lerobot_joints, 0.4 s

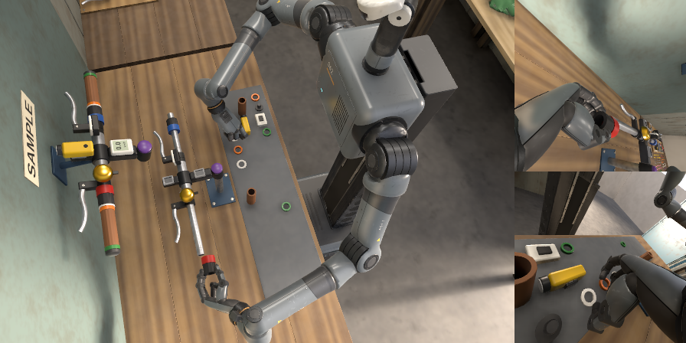R joints 20 61 -49 108 94 -70 -86, 383 -198 893, 0 0 -100, -50 87 0, 28, tips 17 16 107, 27 77 109, 6 44 75, -13 40 66. L joints 10 33 13 77 97 -76 35, 568 318 1032, -3 -100 -5, -86 0 52, 29, tips 17 -24 123, 26 -69 124, 6 -69 124, -14 -43 56. Torso joints 818. Base. Camera 521 539 2210, -13 -39 -91, -97 25 3
{"right_j1.pos": 20.5, "right_j2.pos": 60.6, "right_j3.pos": -48.5, "right_j4.pos": 108.5, "right_j5.pos": 93.7, "right_j6.pos": -69.5, "right_j7.pos": -85.9, "right_grip.pos": 29, "right_thumb_x.pos": 17.3, "right_thumb_y.pos": 15.9, "right_thumb_z.pos": 107.5, "right_index_x.pos": 26.8, "right_index_y.pos": 77.2, "right_index_z.pos": 108.9, "right_middle_x.pos": 5.6, "right_middle_y.pos": 43.9, "right_middle_z.pos": 75.3, "right_ring_x.pos": -13.1, "right_ring_y.pos": 40.3, "right_ring_z.pos": 66.4, "left_j1.pos": 9.8, "left_j2.pos": 33.4, "left_j3.pos": 12.9, "left_j4.pos": 77.3, "left_j5.pos": 97.1, "left_j6.pos": -76.2, "left_j7.pos": 35.4, "left_grip.pos": 30, "left_thumb_x.pos": 16.5, "left_thumb_y.pos": -23.7, "left_thumb_z.pos": 123.0, "left_index_x.pos": 25.5, "left_index_y.pos": -68.8, "left_index_z.pos": 124.3, "left_middle_x.pos": 5.6, "left_middle_y.pos": -68.8, "left_middle_z.pos": 124.3, "left_ring_x.pos": -13.6, "left_ring_y.pos": -43.2, "left_ring_z.pos": 56.1, "t1.pos": 818.3, "forward.pos": 0.0, "left.pos": 0.0, "turn_left.pos": 0.0}

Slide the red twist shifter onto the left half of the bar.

{"right_j1.pos": 20.5, "right_j2.pos": 60.6, "right_j3.pos": -48.6, "right_j4.pos": 108.4, "right_j5.pos": 93.7, "right_j6.pos": -69.6, "right_j7.pos": -85.9, "right_grip.pos": 29, "right_thumb_x.pos": 17.3, "right_thumb_y.pos": 15.7, "right_thumb_z.pos": 107.4, "right_index_x.pos": 26.7, "right_index_y.pos": 77.4, "right_index_z.pos": 108.9, "right_middle_x.pos": 5.6, "right_middle_y.pos": 44.0, "right_middle_z.pos": 75.4, "right_ring_x.pos": -13.3, "right_ring_y.pos": 40.3, "right_ring_z.pos": 66.5, "left_j1.pos": 12.8, "left_j2.pos": 31.7, "left_j3.pos": 13.6, "left_j4.pos": 70.9, "left_j5.pos": 98.1, "left_j6.pos": -75.2, "left_j7.pos": 32.1, "left_grip.pos": 14, "left_thumb_x.pos": 19.4, "left_thumb_y.pos": -48.2, "left_thumb_z.pos": 115.3, "left_index_x.pos": 24.5, "left_index_y.pos": -56.0, "left_index_z.pos": 120.6, "left_middle_x.pos": 5.6, "left_middle_y.pos": -56.0, "left_middle_z.pos": 119.4, "left_ring_x.pos": -13.4, "left_ring_y.pos": -43.3, "left_ring_z.pos": 56.1, "t1.pos": 818.3, "forward.pos": 0.1, "left.pos": 0.0, "turn_left.pos": 0.0}
